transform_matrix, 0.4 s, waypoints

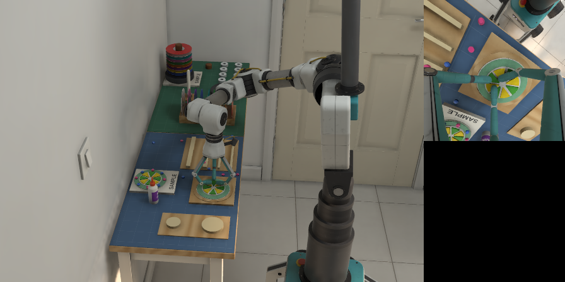R 434 0 760, -1 5 -100, -16 99 5, 16, tips 0 -13 165, 14 8 167, -13 7 167. Base. Camera 109 1666 2099, 16 -81 -56, -98 -20 0
matrix: -0.986 -0.164 -0.008 0.434 -0.165 0.985 0.045 0.000 0.000 0.046 -0.999 0.760; gripper: 0.016; thumb: 0.000 -0.013 0.165; index: 0.014 0.008 0.167; middle: -0.013 0.007 0.167
base: 0.000 0.000 0.000

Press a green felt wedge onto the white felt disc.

matrix: -0.986 -0.164 -0.019 0.432 -0.165 0.982 0.098 0.009 0.003 0.099 -0.995 0.755; gripper: 0.019; thumb: 0.000 -0.015 0.167; middle: -0.014 0.008 0.168
